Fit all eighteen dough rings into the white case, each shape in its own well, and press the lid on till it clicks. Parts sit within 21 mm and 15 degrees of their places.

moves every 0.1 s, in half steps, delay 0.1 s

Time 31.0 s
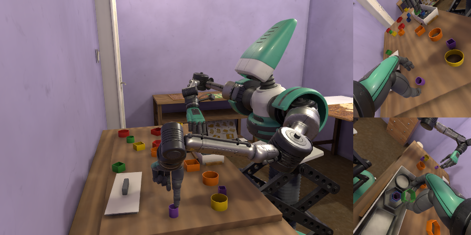C515 R525595512500600499523499403035t515520624i524570626m507569625r490542556l478542551e533541617 L496596403500600501520501402063t515493624i524414625m507414626r490460566l479461559e572566406

R500498500500500500500
hold
R512504509502498499500 L500508500t500494500i500506500m500506500
R532510521504494499500 L498522501498500501500t500488500i500511500m500511500
R536514523504494499500 L498532501t500488500i500512500m500512500e509508495
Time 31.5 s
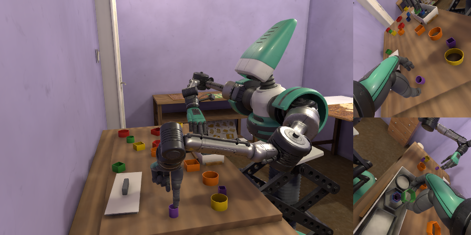C515 R526595512500600500523500403035t515520624i524570626m507569625r490542556l478542551e533541617 L496596403500600501520500402061t515491625i524416625m507415626r490460566l479461559e572566406

R521514514 L500534503t500489500i500512500m500513500
R505514504 L500532500t500490500i500512500m500513500
R500516500 L500526500501500502500t500490500i500511500m500508500
R499518498 L500516500t500491500i500506500m500506500
R500518500500502500500 L500506500t500500499i500501500m500501500
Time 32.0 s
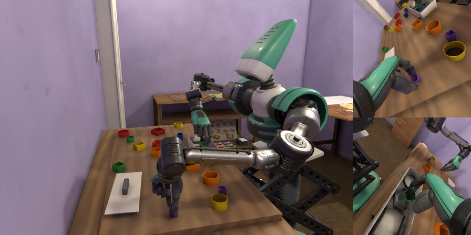C515 R530600516501600502526501403035t515520624i524570626m507569625r490542556l478542551e534543620 L495605403499600500520500402022t515473625i524436626m507436626r490460566l479461559e574569405

R498520501500504500500 Lt501497499i499503499m500503499
R498522501 Lt501492497i499505498m499505497r500500497l500500498
R500520500 Lt501488497i499506498m499506497
R500516500 Lm500505498r500500497l501500497
R500510500 Lr500500497
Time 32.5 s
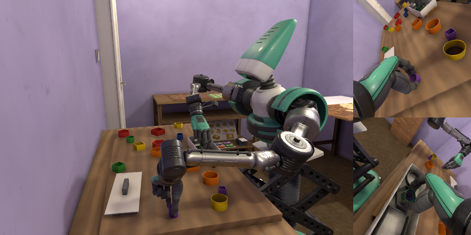C515 R530605516501600501524501403035t515520624i524570626m507569625r490542556l478542551e534545620 L495606403499600500520501402020t515472624i524437625m506438625r490460563l479461557e574569406

Ll501499498
Lr500500497l500500498
hold
Lr500499497l500500498
Rt501506499i500497499m500497499 L501492502
R500502500t501500500i500499500m500499500e500492497 L500478500
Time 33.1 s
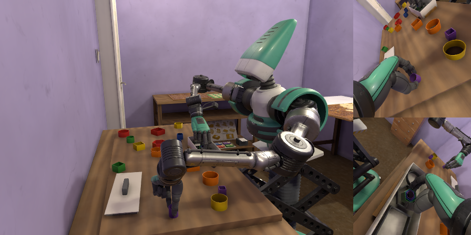C515 R530606516501600501524501403035t515519624i524570625m507569625r490542556l478542551e534545620 L495606403499600500520500402020t515472624i524437625m507437625r490459559l479460553e574569405

Rt500499500i500501500m500501500 L500462500r500499498l500499498
Rt500499500i500502500m500502500 L500452500
R501500502t500498500i500503500m500503500 L501452502
R500492500t500498500i500503500m500503500 L501460502r499499499l500499499
R500478500i500504500m500504500r500499501l500499501 L500476500
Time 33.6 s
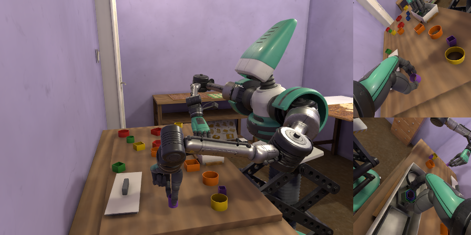C515 R530606516501600502524501403040t515517624i524572625m507571625r490542556l478542551e534544620 L495596403499600500520501402020t515472624i524437625m507437625r490458556l478459551e572566406

R500462500t500501500r500500503l500499504
R503456500t500502500r500499503l500499503
R502458499r500499507l501499506
R500470500
R500486500l501499504
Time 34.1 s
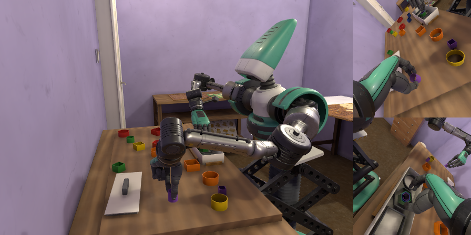C515 R530596516501600501524501403043t516518624i524576625m507575625r490541562l478540556e535542620 L495593403499600500520500402020t515472624i524437625m507437625r490457556l478458551e572564406

Rr500500502
hold
Rr500500501l500500501
R496500518500504500500t499495500i500505500m499506500 L507498515500502500500
R487500548500514500500t499489500i500511500m499512500 L518498542500506500500
R477498578500524500500t500484500i500515500m500516500 L528498569500512500500
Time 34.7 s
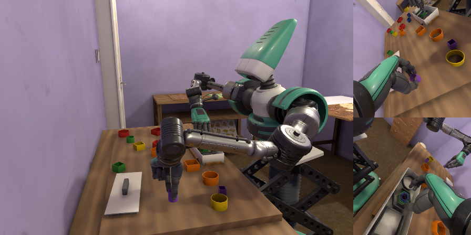C515 R529596518501600502522501402049t515515624i524579626m506579625r490541566l478539560e538543625 L496593405499600500519500402020t515472624i524437625m507437625r490457556l478458551e574566405

R473498599500530500500t500485500i500515500m500515500e581528579 L535498587500514500500
R471500609500532500500t500490500 L536498596500514500500
R470500612501532502500 L539498599500516500500
R469502610501532502500 L539504596500516497500
R468500609501532502500e595550540 L536500596502516499500
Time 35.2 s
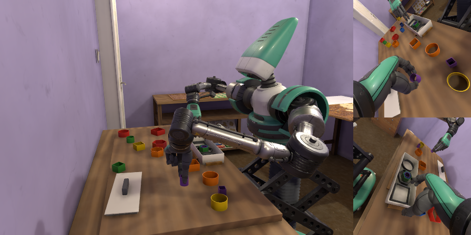C515 R523595542501600501497501400083t515498624i524596626m506596625r490541566l478539560e558551641 L505593427499600499507499400020t515472624i524437625m507437625r490457556l478458551e582569402

R469500610502532499500e589550530 L538500597502516499500e508506494
R469500610502532499500e582546520 L538500597502516499500e503504498
R469496610501532502500e574538511 L538494597502514499500e495502504
R470498612501532502500 L538498597502514499500e488506507
R469500610500532500500 L538500597500516500500
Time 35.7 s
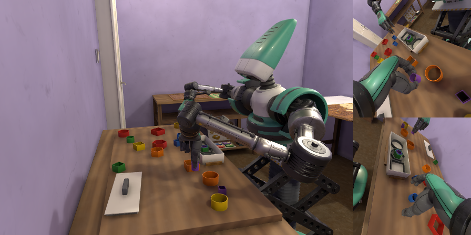C515 R514595574500600500464500407084t515497624i524596626m506596625r490541566l478539560e586565648 L517593455500600499491499400020t515472624i524437625m507437625r490457556l478458551e582572401

R468500609502532499500 L536500596500516500500
R469500610502534499500 L536500596502516499500
R469498610501534502500e530514497 L536500596502516499500
R470498605501530502500e520516497 L537500593502514499500
R472500598501528502500 L535500587502514499500
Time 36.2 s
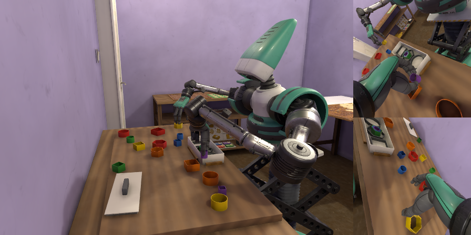C515 R506596600500600500440500420084t515497624i524596626m506596625r490541566l478539560e595569648 L526594479500600499478499403020t515472624i524437625m507437625r490457556l478458551e575574406

R478504583500526500500 L529500574500512500500
R482506565502520499500 L523500556500508500500
R488504540503512500500 L515500536502506499500
R495502516
hold
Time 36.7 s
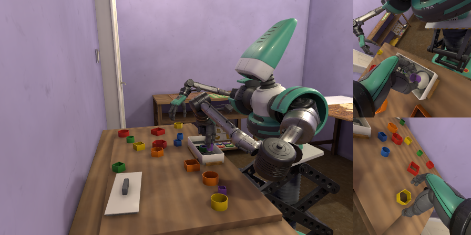C515 R501597620500600500425500434084t515497624i524596626m506596625r490541566l478539560e597570647 L533594496501600499468499405020t515472624i524437625m507437625r490457556l478458551e567576412

R502498499500500500500
hold
R498506497t500505500i499495500m500495500 L500502500
R497520492t500511500i499490500m500489500 L498506501501500502500
R498532491t500511500i500489500m500488500 L498516501
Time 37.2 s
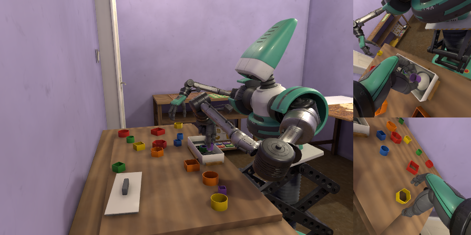C515 R500598620500600500425500434078t515500625i524593626m506593625r490541566l478539560e597570647 L533594497501600499468500405020t515472624i524437625m507437625r490457556l478458551e567577412

R498538494497500500500t500511500i500489500m500488500 L500530500
R500536497t500510500i500489500m500488500e503512498 L502536499
R500526500t500510500i500489500m500488500e504510499 L502536499e511510491
R500514500t500509500i500495500m500495500 L500528500e509504493
Rt500498500i500498500 L500518500
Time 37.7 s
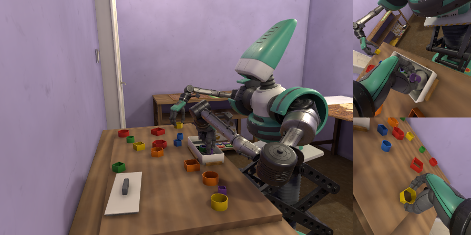C515 R500606619500600499425499434044t515516625i524575626m506574626r490541566l478539560e598571647 L533602497500600500468500405020t515472624i524437625m507437625r490457556l478458551e569579411

Rt500503499i500498499m500498499l501500499 L500512500
Rt501507499i500496499m500496499r500500497l501500497
Rt501511498i500495499m500495498
Rm500495499r500500497l501500497
R500500500t501512499i499494500m500494499r500500497l501500497
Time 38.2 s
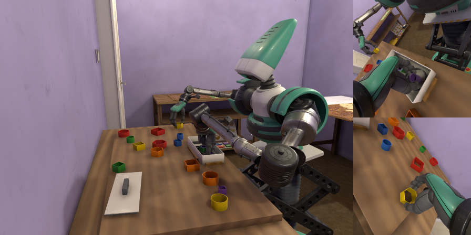C515 R500607619500600499425499434043t515516624i524574625m506574625r490541563l479539557e598571647 L533604497500600500468500405020t515472624i524437625m507437625r490457556l478458551e570580411

hold
Ri499494499r500500497l500500498
Rl500500498
Rt501512498r500501497
R500494500 Lt500494499i500503500m500502500
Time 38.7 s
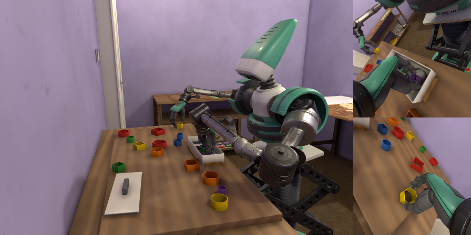C515 R500606619500600499425499434042t515516625i524574625m506573625r490541558l479539553e598571647 L533604497500600500468500405020t515472624i524437625m507437625r490457556l478458551e570580411

R500480500l500501499 L500502500t501500500i500501500m500501500
R500462500 Lt500501500i500499500m500499500
R502450499r499501499l500501499 Lt500502500i500498500m500498500
R502452499 L500498500t500502500i500497500m500497500
R500462500 L500492500t500502500i500497500m500497500
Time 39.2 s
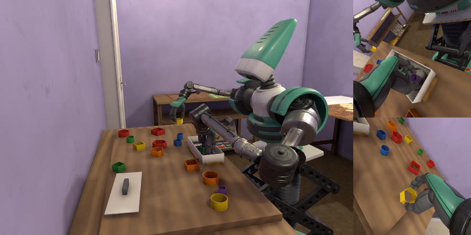C515 R500597619500600499425500434042t515516624i523574625m506573625r490542557l478540552e597569648 L533605497500600500468500405025t515475624i524435626m507435625r490457556l478458551e570580411

R500476500t500512498r500501499l500501499 L500478500t500501500i500497500m500496500r500501502l500501502
L500464500i500497500r500501504l500501503
L501456502r501503505l501502506
L501458502r500501506l501501504
L500470500l500500502
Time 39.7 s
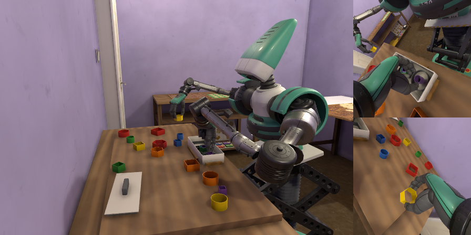C515 R500594619500600499425500434042t515516624i523574625m506573625r490543556l478541551e596569648 L533596497500600500468500405030t515476624i524431626m507431625r490460562l478460556e567577412

Lr500499503l500500502
Lr500500502
R500498500 Lr500500502
Ll501500501
L500498500r500500501l501500501
hold
Ll500500501
L500498500
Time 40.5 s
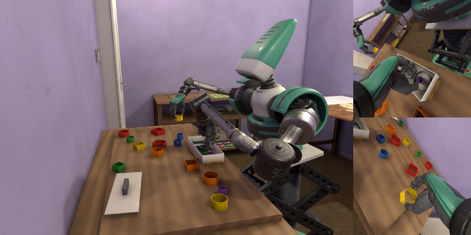C515 R500594619500600499425500434042t515516624i523574625m506573625r490543556l478541551e596569648 L533594497500600500468500405030t515476624i524431626m507431625r490460566l478461559e567576412

hold
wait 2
R508500468500490500500e497504500 L481500505t500505500i500494500m500494500
R516498432500480500500e493504501 L460500511t500511500i500489500m500489500
R520498408501474502500e484500499 L445502515t500515500i500485500m500485500
R523498396500472500500e481494502 L438502518t500517500i500484500m500483500
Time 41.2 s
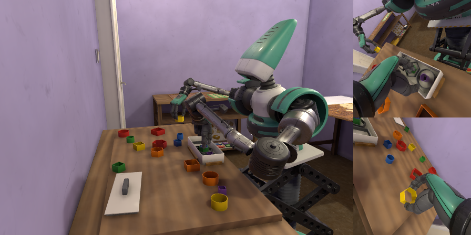C515 R503594607500600500433500425042t515516624i523574625m506573625r490543556l478541551e594569648 L526594499501600500468500405051t515486624i524420626m507420626r490460566l478460559e562576416

R525498389498470501500e477486503 L435500518501498502500t500518500i500483500m500483500
R527502388500468500500e463486501 L435502518t500515500i500486500m500486500
R525498389500468500500 L434500519
R525500389497468500500 L434502519
R525500389497468500500 L434500519
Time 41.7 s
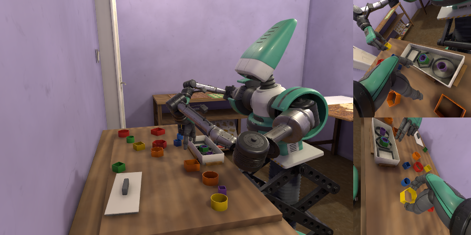C515 R509594580500600500455500411042t515516624i523574625m506573625r490543556l478541551e586566648 L509594504501600500469500405090t515506624i524400626m507401626r490460566l478460559e554575425

R525500389498468501500 L435500518
R527498388498468501500 L435500518
R527498388498470501500 L435502518
R527498388498470501500 L434502519e472472555
R527500388497468500500e406452457 L434500519
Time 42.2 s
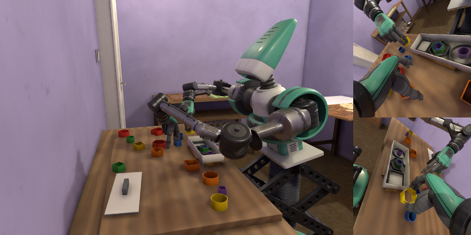C515 R517594548500600500486499401042t515516624i523574625m506573625r490543556l478541551e562553643 L490595509501600500469500405091t515506624i524400626m507401626r490460566l478460559e544569442

R527500388497468500500e408450440 L437498516
R525498389498468501500e408452430 L444500516501498502500
R523500393498470501500e414460422 L456502512
R521500403498474501500 L466498509
R518502422498480501500t502512498m500493498 L484500505
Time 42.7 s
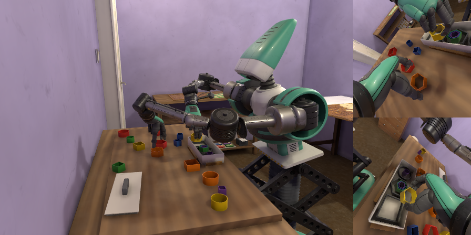C515 R523594520500600500514500401042t515516624i523574625m506573625r490543556l478541551e538542624 L476595513501600501469501405091t515506624i524400626m507401626r490460566l478460559e540562459

R514502443497484500500
R507500469 L500498500
R501500489
R500498500498500501500 L500498500
hold
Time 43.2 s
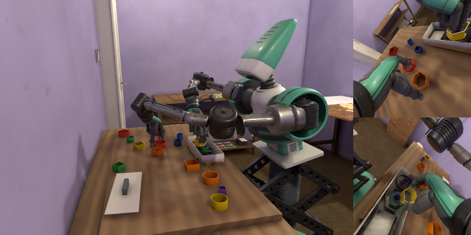C515 R525595512500600499521499402042t516516624i523574625m506573625r490543556l478541551e533541617 L475595513500600501469501405091t515506624i524400626m507401626r490460566l478460559e539561460

R502500503 L500502500t500498500i499502500m500502500
R517506515500498500500 L500514500t500492500i499507500m500508500
R531510527500494497500t500512498 L500526500t500488500i500510500m500511500
R526512523 L500534500500500503500t500489500i500510500m500511500
R510514510 L500538500t500490500i500509500m500512500
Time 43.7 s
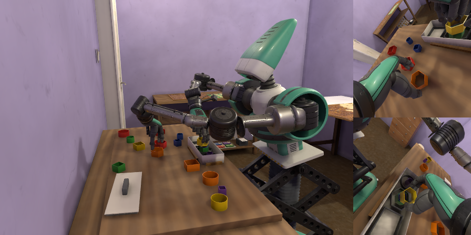C515 R530596516501600498524498403042t516516624i523574625m506573625r490543556l478541551e535542621 L475599513500600501469501405072t515496625i524409626m507410626r490460566l478460559e539563460

R500516500 L500532500t500489500i500510500m500512500
R499516498e498500497 L500522500t500490500i500509500m500507500
R500518500e498496494 L501510502t500492500i500508500m500506500
R503518500e499502498 Lt500500499i500499499m500502499
R503520500 Lt501495499i500499499m499504498r500500498l501500498
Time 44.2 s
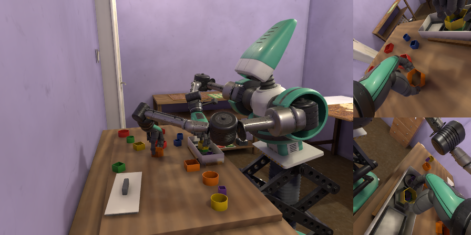C515 R530601516501600499524498403042t515516624i523574625m506573625r490543556l478541551e535543621 L475605513499600501469500405051t514487625i524421626m507422626r490460566l478460559e540567459

R500524500 Lt501490499i500501499m499505498r500500497
R500520500 L500500500i500503500r500500497l501500497
R500512500501502502500 Lt500488499i500506500m500508499r500500497
Lr500500497l500500498
Lr500500497l500500498
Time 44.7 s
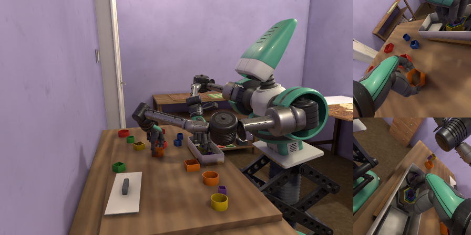C515 R530606516501600499523499403042t515516624i523574625m506573625r490543556l478541551e535545621 L475605513499600500469500405049t515486624i524421625m506422625r490460562l479460556e540567459

Lr500500497l500500498
hold
Lr500499497l500499498
hold
L502502499
Lr500499499l500499499
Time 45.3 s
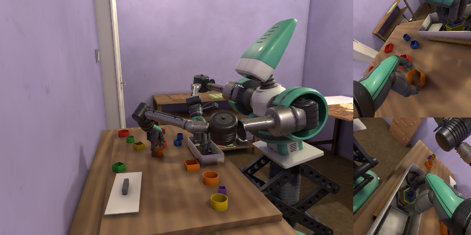C515 R530606516501600499523499403042t515516624i523574625m506573625r490543556l478541551e535545621 L475605513499600501469500405049t515486624i524421625m506422625r490459558l478459553e540567459

hold
hold
R500500500t500506500i500497500m500497500 L500486500r499499499l500499499
R500502500t499500500i500499500m500499500 L500470500
Rt500499500i500501500m500501500 L500456500
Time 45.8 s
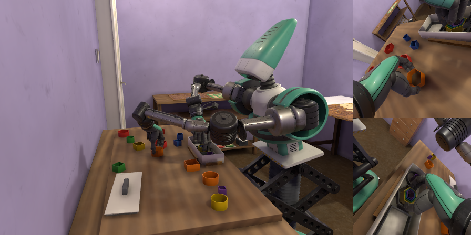C515 R530606516501600499523499403044t515515624i524574625m506573626r490543556l478541551e535545621 L475602513499600501470500405049t515486624i524421625m506422625r490458556l478458551e540565459

Rt500499500i500502500m500502500 L500450500
R500496500t500498500i500503500m500503500 L501456502
R500488500t500498500 L501468502
R500472500i500503500m500503500r500500501l500500501 L502484499
R502458499t500501500r500500503l500499503
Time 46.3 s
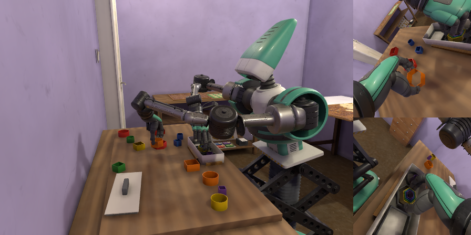C515 R530603516501600499523499403050t515513624i524577625m507577626r490543556l478541551e535544621 L475593513499600500469500405049t515486624i524421625m506422625r490458556l478458551e539561460

R502456499r500499503l501497504
R500462500r500498506l501498505e504486502 L500500500
R501478502t500501500r500499504e501490502
Rr500500504l501500503e503494498
Rr500500502
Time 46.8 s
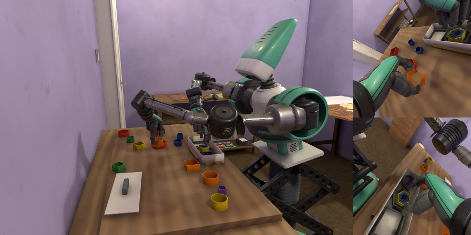C515 R530595516501600499523499403049t515514624i524579625m507578626r490541562l479539557e536542622 L475593513499600501469500405049t515486624i524421625m506422625r490458556l478458551e539561460

Rr500500502l500500502
R498498504t500498500i500503500m500503500r500500502
R485500527500504500500t500492500i500508500m500509500
R472500555500508500500t500489500i500510500m500511500r500499501
R459500580500512500500t500492500
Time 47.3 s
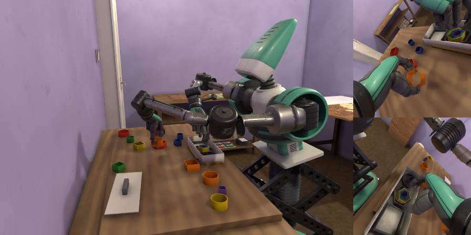C515 R527595522501600499520499402064t515508624i524586626m507587626r490541566l478539559e540544626 L475593513499600501469500405049t515486624i524421625m506422625r490458556l478458551e539561460

R452500591500516500500 L504498502
R450500595501516502500e561524552 L525498503500494500500
R450500595503516500500i500501500e560520545 L552500505500486500500e517534421
R451498594503516500500 L575500505499478498500e528542405
R451500594503516500500 L589502507500476497500e533538409
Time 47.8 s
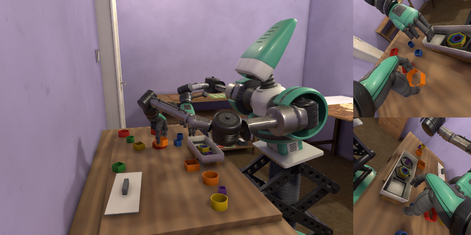C515 R515596544500600499507499400071t515504624i524590626m507590626r490540566l478539559e553550638 L483593514499600500476500403049t515486624i524421625m506422625r490458556l478458551e541564451

R450500589501514502500 L594500510500474497500
R455502583501514502500 L594500510499474498500
R466504564503512500500 L594500510499474498500
R476506547503508500500 L591500510500474497500
R486504524 L586500509502476499500
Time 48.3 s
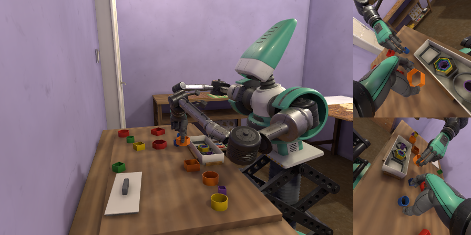C515 R504596565500600499495499400071t515504624i524590626m507590626r490540566l478539559e564555644 L508593516500600499500499400049t515486624i524421625m506422625r490458556l478458551e550572430

L579500507500478500500e528498461
L563500506499482498500
L546500504499488498500
R500500500 L524500502499494498500
L508500501
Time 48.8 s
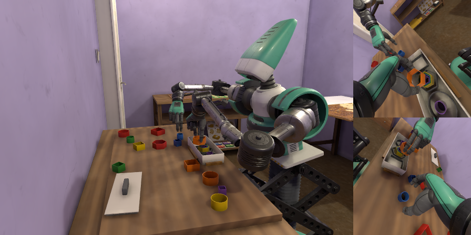C515 R503597567499600500494500400071t515504624i524590626m507590626r490540566l478539559e565556644 L525594518500600499517499401049t515486624i524421625m506422625r490458556l478458551e557573421

hold
L500500500502500499500i499505499m501507499r500499500
hold
R500500500t500504500i500498500m500497500 L502500499
R502512499499500498500t500509500i500492500m500492500 L515502496501502502500
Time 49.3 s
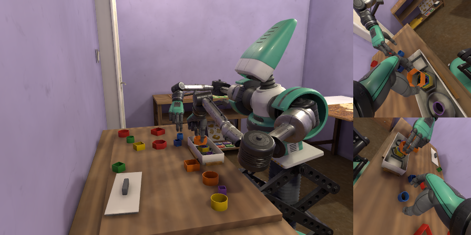C515 R503597567499600500494500400070t515505624i524590625m507589626r490540566l478539559e565556644 L525594518501600499517499401049t515486624i524422625m507422626r490457556l478458551e557573421

R500526497t500513500i500488500m500488500 L528506494502502503500
R500536497500500497500t500512500i500489500m500488500 L521510494
R500538497t500510500i500488500m500488500 L508514497
R499530498t500509500i500488500m500487500 L500516500
R500522500t500509500i500492500m500494500 L500518500
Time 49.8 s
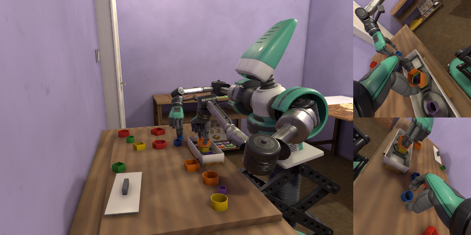C515 R503605566501600500494500400038t515520624i524573626m507573626r490540566l478539559e565556644 L529596517499600501516501401049t515486624i524422625m507422626r490457556l478458551e560575418

Rt500502500i500494500m500495500 L503518500
R502504499i500498499m500498499 L504518499
Rt501504499i499496499m500496499r500500499l501500499 L502520499
Rt501510498i499496499m500495498r500500497l501500497 L500522500
Rt501512497i499496499 L500518500
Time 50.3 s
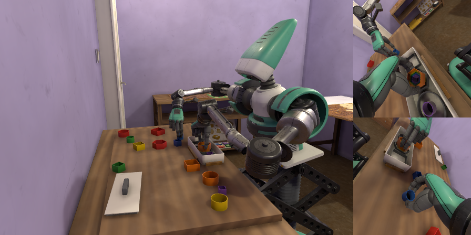C515 R503607566501600500494500400029t515523624i524567625m507566625r490540565l479539559e564557644 L529602517499600501516501401049t515486624i524422625m507422626r490457556l478458551e561577418

Rt501512497i499494499m499494498r500500497l501500497 L500512500
Rr500500497 L500506500
Rl501501498
Rr500500497l500500498
hold
R500498500t500511498r500501497l500501498 Lt500491499i499504500m500506499
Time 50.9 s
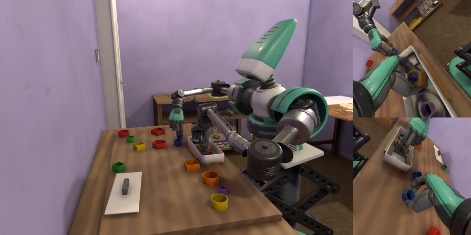C515 R503607566501600500494500400027t515524624i523567626m506566625r490540560l479539554e564557644 L529604517499600500516501401049t515486624i524422625m507422626r490457556l478458551e562578418

R501484502 L500500500t500497500i500501500m500502500
R501470502 L500502500t500501500i500499500m500499500
R500456500r499501499l500501499 Lt500501500i500499500m500499500
R502450499 Lt500501500i500498500m500498500
R502456499 L500496500t500502500i500497500m500497500
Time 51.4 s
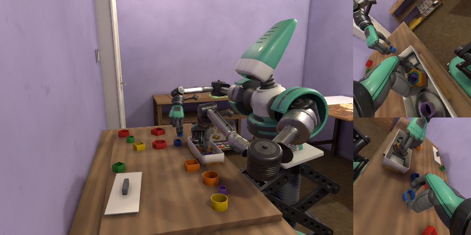C515 R503601566501600500494500400028t515524624i523566626m506566625r490541557l479541552e565556644 L529604517499600501516501401052t515488624i524420625m507421626r490457556l478458551e562578417

R500468500r500501499l500501499 L500488500t500502500i500498500
R500482500 L500472500t500501500m500497500r500501501l500501501
L500458500r500500503l501502504
L500458500t500499500m499499500r500501504l500501503
L501464502r500503504l501502505e493478501
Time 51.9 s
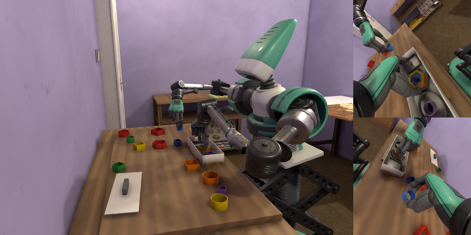C515 R503594566501600500494500400028t515524624i523566626m506566625r490542556l478542551e564555644 L529598516499600501516501401057t515490624i524418625m507417626r490458558l478459553e560575418

L500478500r500502505l500500503
Lr500501505l500500503
Lr500499503l500500502
Lr500500502
R502498496 L502500496t500501500i500498500m500499500
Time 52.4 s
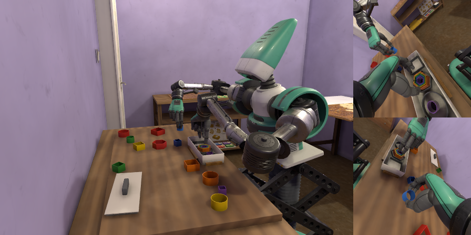C515 R503594566501600500494500400028t515524624i523566626m506566625r490542556l478542551e564555644 L529594516499600500516501401056t515489624i524418625m506417626r490460565l478460558e560573418

R507498477498506501500 L504500469r500500501l501500501
R517498454497510500500 L506500439500502500500
R524498433499514498500 L506500414502504499500l501501501
R527498424500516500500 L507502401502504499500
R529498419500518500500 L506502397500504500500
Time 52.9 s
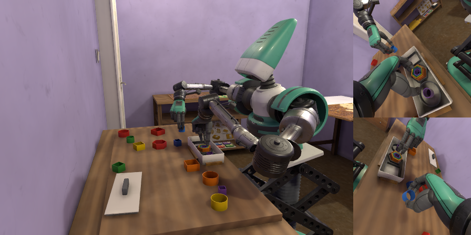C515 R506594558502600499488499401027t515524624i523566626m506566625r490542556l478542551e562554643 L530594505499600501515501401058t515490624i524416625m506416626r490460566l479460559e568574411

R529498419500518500500m501495499r500501499 L509502397
R530500421498518501500 L509502397499504498500
R531500420497518500500 L507502398499506498500
R530498418499516498500e453454463 L507502398e572474472
R529498419499516498500e452446454 L506502397499504498500e570470476
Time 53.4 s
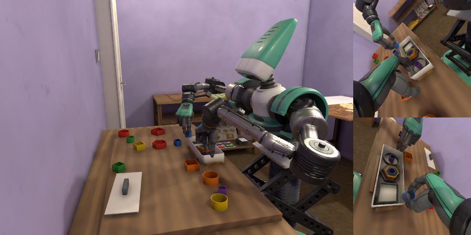C515 R515594534502600499470500405028t515524624i523567626m507566626r490543556l478542550e549547635 L531595475499600501511501401059t515490624i524416625m506416626r490460566l479461560e594570397

R530498421500518500500 L507500395
R531500420499518498500 L506500397499504498500
R529498419497518500500 L507502398
R530500421497518500500e454458424 L507502398498504501500
R528500425499516498500 L506502404498504501500
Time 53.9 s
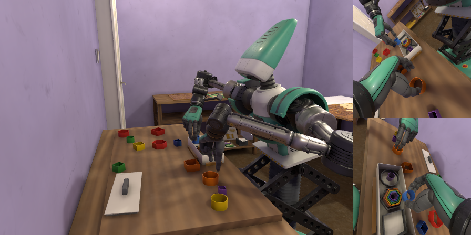C515 R522594513502600499455500411028t515524624i523567626m507566626r490543556l478542550e535536617 L533595447500600501508501400059t515490624i524416625m506416626r490460566l479461560e609563394

R526502432500516500500 L506502414499504498500
R521502446498514501500 L504500431
R515504461497508500500 L504500449499502498500
R508502481499504498500 L502498473
R504500495
